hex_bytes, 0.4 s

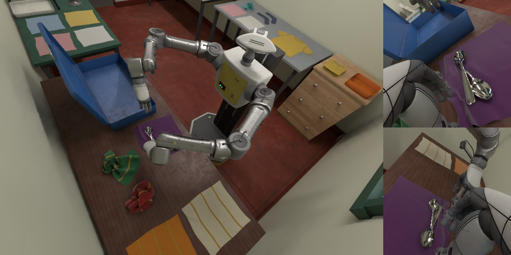R -151 816 637, 0 100 0, 33 0 -94, 36, tips 14 25 134, 26 77 135, 7 77 135, -10 43 72. L -89 920 394, -1 100 1, 61 1 -79, 44, tips 14 -21 134, 25 -80 135, 7 -81 135, -11 -43 71. Base. Camera 1776, 12 84 53, 99 -14 0

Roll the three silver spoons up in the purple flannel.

6129349AA80681065C9908097F88008008068008008038008008008007F27AE836800800800939800800800800800800800800800800800800800800800
